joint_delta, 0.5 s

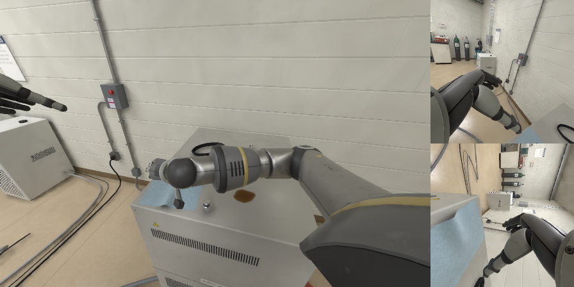R joints 68 45 -80 120 17 -68 15, 564 -113 121, 62 -41 -66, 59 80 6, 81, tips 13 -10 103, 18 89 104, 3 90 105, -11 90 102, -24 88 86. L joints 74 32 -37 122 38 -102 107, 539 84 402, 51 -61 -61, -81 -59 -9, 81, tips 13 10 103, 18 -89 104, 3 -89 105, -11 -90 102, -24 -88 86. Torso joints 402. Camera 118 -46 477, 76 -44 -48, -50 -86 0

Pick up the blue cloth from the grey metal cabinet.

R494485501493512485509500t500500500r500500500
